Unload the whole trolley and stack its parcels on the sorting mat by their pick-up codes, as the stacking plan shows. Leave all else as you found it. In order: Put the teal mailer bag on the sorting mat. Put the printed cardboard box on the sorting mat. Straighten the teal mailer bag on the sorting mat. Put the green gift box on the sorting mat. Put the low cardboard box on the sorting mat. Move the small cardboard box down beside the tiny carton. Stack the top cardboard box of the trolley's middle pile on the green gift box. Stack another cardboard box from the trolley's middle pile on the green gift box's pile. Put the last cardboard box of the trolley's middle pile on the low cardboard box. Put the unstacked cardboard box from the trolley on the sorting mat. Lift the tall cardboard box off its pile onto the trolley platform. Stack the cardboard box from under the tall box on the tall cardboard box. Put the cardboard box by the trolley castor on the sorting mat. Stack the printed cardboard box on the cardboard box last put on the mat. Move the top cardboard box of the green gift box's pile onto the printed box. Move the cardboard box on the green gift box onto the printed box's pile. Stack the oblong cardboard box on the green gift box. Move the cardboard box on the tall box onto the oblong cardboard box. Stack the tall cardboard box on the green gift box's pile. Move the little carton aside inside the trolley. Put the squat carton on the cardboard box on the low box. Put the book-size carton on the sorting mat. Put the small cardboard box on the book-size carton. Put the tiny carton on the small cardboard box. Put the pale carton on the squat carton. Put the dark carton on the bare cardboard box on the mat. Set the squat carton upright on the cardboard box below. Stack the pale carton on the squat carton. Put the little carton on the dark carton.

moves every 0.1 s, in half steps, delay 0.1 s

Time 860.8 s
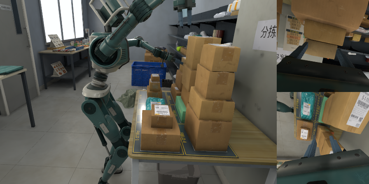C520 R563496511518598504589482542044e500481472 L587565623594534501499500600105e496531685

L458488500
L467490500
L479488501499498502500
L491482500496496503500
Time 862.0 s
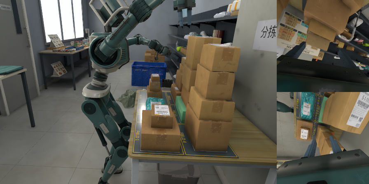C520 R563496511518598504589482542044e500482473 L572558623583553516471516595110e499525683

L479500497482474518500
L481500498482474518500
L481500498482474518500
L479500497481476517500
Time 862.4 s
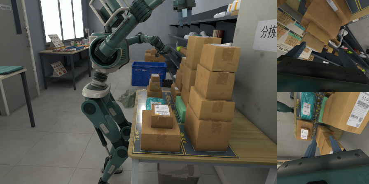C520 R563496511518598504589482542044e500482473 L568558623573565523453522586110e502523680

L479498497481474517500
L479498497482474518500
L479500497482474518500
L479500497482474518500
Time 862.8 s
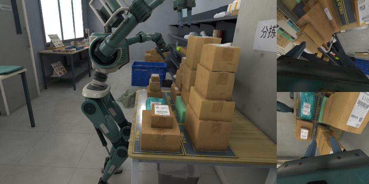C520 R563496511518598504589482542044e500482473 L564558622558577526435526571110e505521678

L478500496482476518500
L478498496482476518500
L478498494482474518500
L478498494482474518500
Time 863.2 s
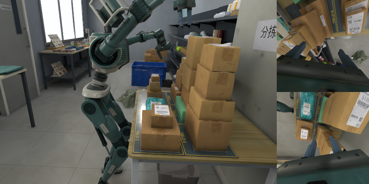C520 R563496511518598504589482542044e500482473 L558557621540589524418523551110e507520676

L478498494482474518500e501494498
L478498494481474517500e498492499
L478498494481474517500
L478498494482476518500
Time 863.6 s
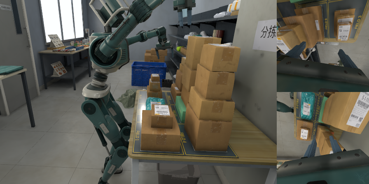C520 R563496511518598504589482542044e500482473 L554557620523596517406517531110e507519676

L479498492482476518500
L479496492482474518500
L481496493483476516500
L485498495486480515500
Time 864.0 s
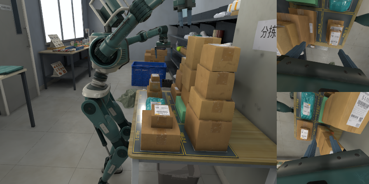C520 R563496511518598504589482542044e500482473 L550556618509599508401508513110e507520676

L489498495489486510500
L493498497492490507500
hold
hold
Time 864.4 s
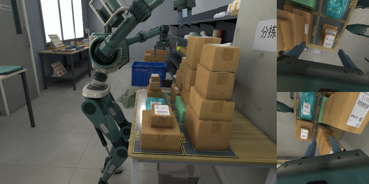C520 R563496511518598504589482542044e500482473 L547556617500600500400500501110e506521677

hold
B499501498
B496503492
B491507484
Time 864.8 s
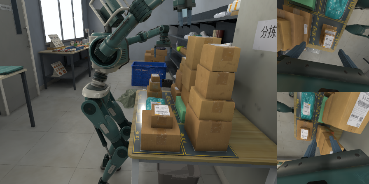C520 R562496511518598503589482541044e498482473 L547556617500600500400500501110e506521677

B486511476
B482515467
L497500501 B479518460
B475521453
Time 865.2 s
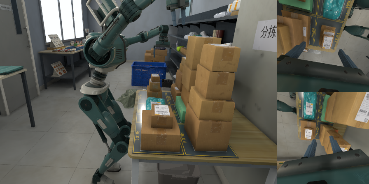C520 R549496506518598502593482533044e483482474 L544556613500600500401500511110e510521677

B471524446
B468527440
B465530435
B462533429
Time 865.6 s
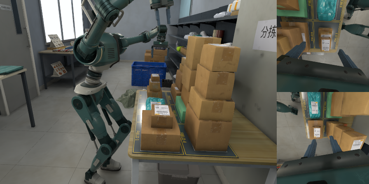C520 R528496501519598499597482518044e462482478 L540556607500600500403500526110e515521676

B461535426
B460537422
B459537420
B458538419
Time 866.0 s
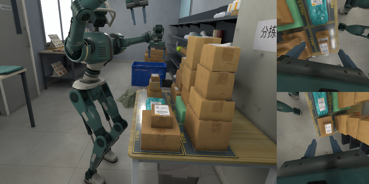C520 R496496500518598495598482495044e427482493 L532556601500600500412500548110e523521673

B458538420
B458538420
B458537420
B459537420
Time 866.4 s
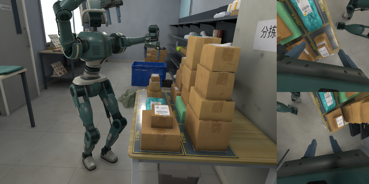C520 R458496508516598490593482468044e386482524 L520556595500600500429500570110e533521667

B461535425
B462533429
B465530433
B468528439
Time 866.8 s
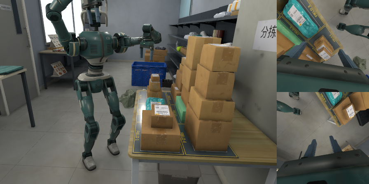C520 R430496522513598487584482448044e364482553 L510556593500600500446500584110e538521660

B470526444
B473523450
B477519458
B481515465
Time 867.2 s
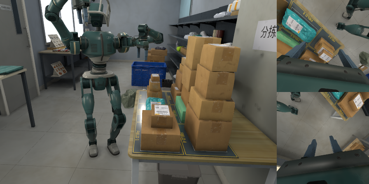C520 R415496534511598485576482437044e354482572 L504556593500600500458500591110e541521656

B485512472
B490508481
B494505489
hold
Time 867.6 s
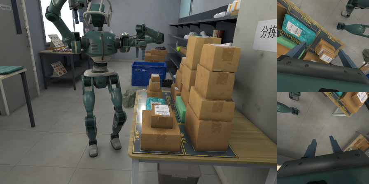C520 R407496541510598484571482432044e349482586 L501556594500600500465500594110e542521653

B496502500
B492505500
B486509500
B481512500
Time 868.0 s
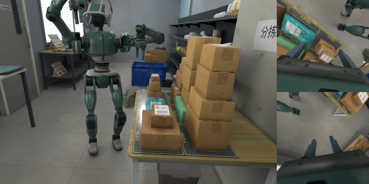C520 R408496545510598484571482431044e350482590 L501556597500600500465500594110e543521656

B476516500
B473519499
B468521499
B464523500
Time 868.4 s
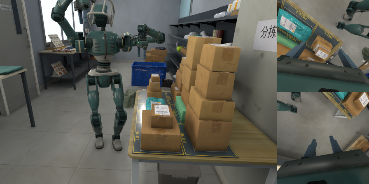C520 R411496556510598484570482431044e353482600 L505556608500600500465500594110e546521666

B460526500
B457529499
B454531499
B451532500
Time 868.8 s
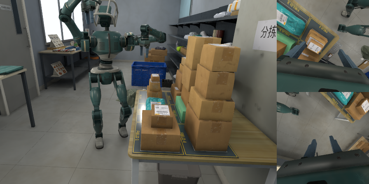C520 R418496580510598484570482431044e360482626 L511556632500600500466500594110e553521691

B448534500
B446536499
B445537499
B443537499
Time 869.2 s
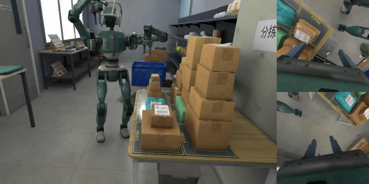C520 R424496604510598484570482431044e365482646 L518556656500600500466500594110e559521711

B442538499
B441539499
B441539500
B441539500
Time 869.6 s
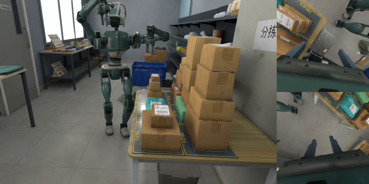C520 R433496638510598484570482431044e375482683 L527556689500600500466500594110e569521748

B442538499
B443538499
B445536500
B446535500
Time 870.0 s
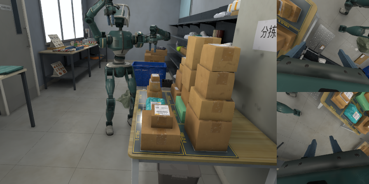C520 R440496663510598484570482431044e381482705 L534556714500600500466500594110e575521770

B448534499
B451532499
B455530499
B459528500
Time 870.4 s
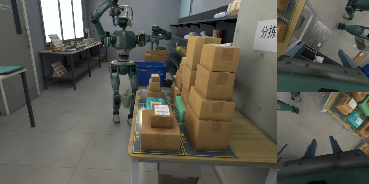C520 R447496689510598484570482431044e388482732 L541556740500600500466500594110e583521796

B461526500
B465523500
B470520499
B474517499
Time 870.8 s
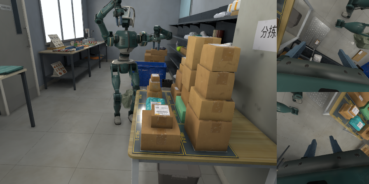C520 R453496708510598484570482431044e394482751 L547556759500600500466500594110e588521816

B479514500
B483511500
B488508500
B493504500
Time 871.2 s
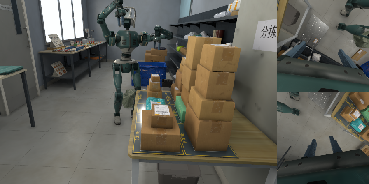C520 R455496718510598484570482431044e397482763 L549556769500600500466500594110e592521827

hold
hold
hold
hold
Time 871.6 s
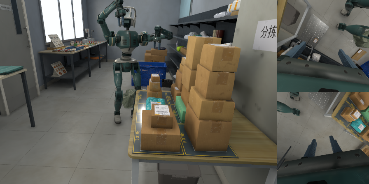C520 R455496718510598484570482431044e398482764 L549556769500600500466500594110e592521828

hold
hold
hold
B499503498
B498511493
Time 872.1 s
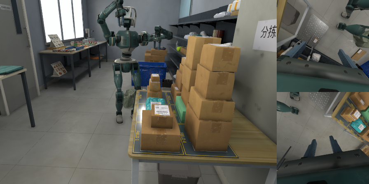C520 R455496719510598484570482431044e398482765 L550556770500600500466500594110e592521828

B496518489
B495521487
B495517489
B498509494
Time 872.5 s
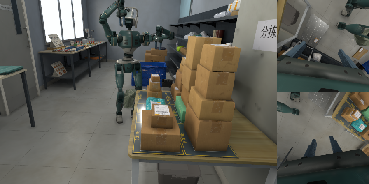C520 R458496723509598484567482428044e401482770 L554556771500600500470500595110e597521828

hold
B500500500
B499501499
B499503498
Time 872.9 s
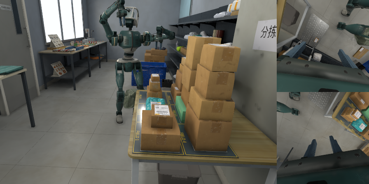C520 R458496724509598484567482428044e402482772 L554556771500600500470500595110e599521828

B499505498
B499506497
B499506496
B498506495
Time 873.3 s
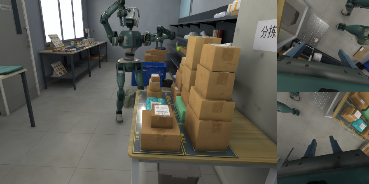C520 R459496725509598484566482427044e404482773 L556556771500600500471500596110e601521828

B498507495
B498508495
B498509495
B498510494
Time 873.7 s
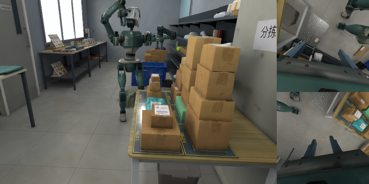C520 R460496727509598484565482426044e405482776 L557556771500600500472500596110e603521827

B498510494
B497510494
B497510494
B498510494
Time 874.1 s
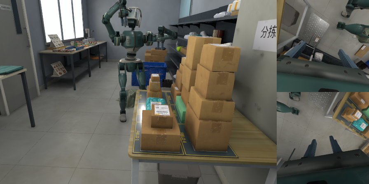C520 R462496729508598483564482425044e408482780 L560556772500600500474500597110e607521827

B498510493
B497510493
B497510494
B498510494
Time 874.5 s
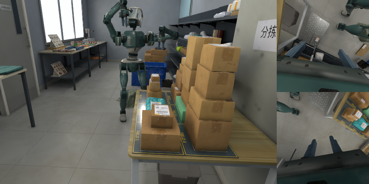C520 R463496732508598483562482424044e411482783 L562556773500600500476500597110e611521827

B498510494
B498509494
B498508495
B498508495
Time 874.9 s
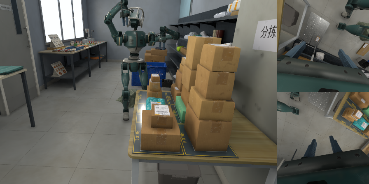C520 R465496734508598483561482423044e413482786 L564556773500600500478500598110e614521826

B498507496
B498506496
B499505497
B499505497
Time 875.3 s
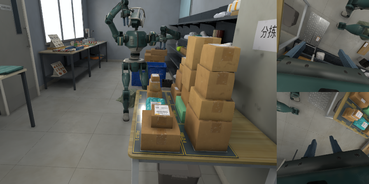C520 R466496735507598483560482422044e415482788 L566556773500600500479500598110e616521826

B499504498
B499503498
hold
hold
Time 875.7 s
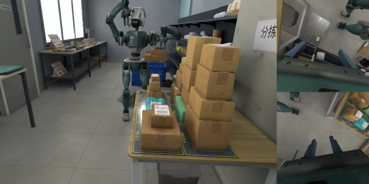C520 R467496736507598483559482422044e416482789 L567556773500600500480500598110e617521826

hold
hold
B500501499
hold
B499502499
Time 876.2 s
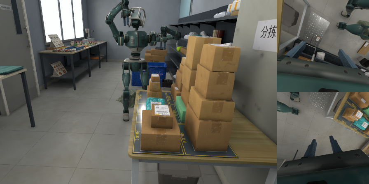C520 R466496736507598483559482422044e416482789 L567556773500600500480500598110e617521825

B499502499
B500503498
B500503498
B499503498
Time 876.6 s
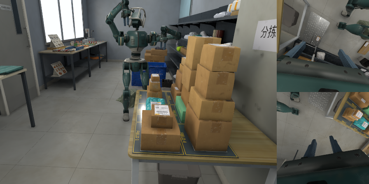C520 R467496736507598483559482421044e416482790 L567556773500600500480500598110e618521825

B499503498
B499503498
B499504498
B499504498
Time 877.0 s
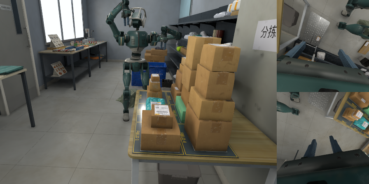C520 R467496737507598483559482421044e417482791 L568556773500600500481500598110e619521825

B499504497
B499504497
B499505497
B499505497
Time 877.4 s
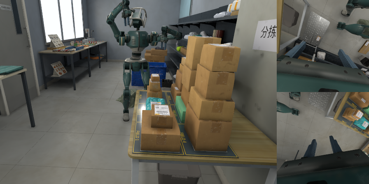C520 R468496738507598483558482421044e418482792 L569556773500600500482500598110e620521825

B499505497
B499505497
B499505497
B498505497
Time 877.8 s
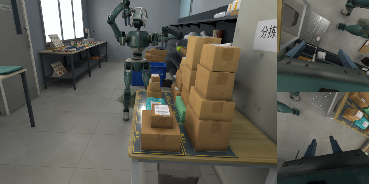C520 R469496739507598483557482420044e420482794 L570556774500600500483500598110e622521824

B498505497
B499505497
B499505497
B499505496
